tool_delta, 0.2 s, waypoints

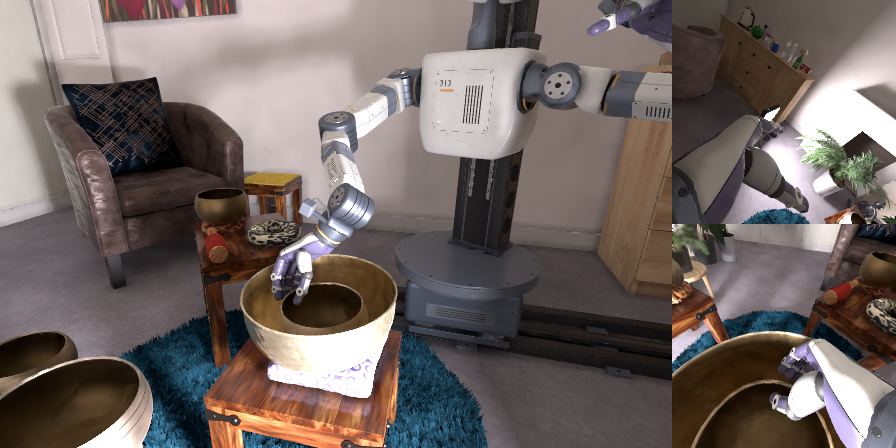R -98 397 685, -18 89 -43, -79 13 60, 32, tips 15 24 124, 21 70 125, 4 70 125, -13 71 122, -27 73 109. L 401 -75 555, -78 39 -49, -55 -3 84, 96, tips 15 12 123, 21 -106 124, 4 -106 125, -13 -107 122, -28 -104 102. Base. Camera 781, 0 33 94, 100 1 0

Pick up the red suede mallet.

R518495466500500500551t500471500i500526500m500527501r500527499l499525497 L499503507498501505500 B500500500
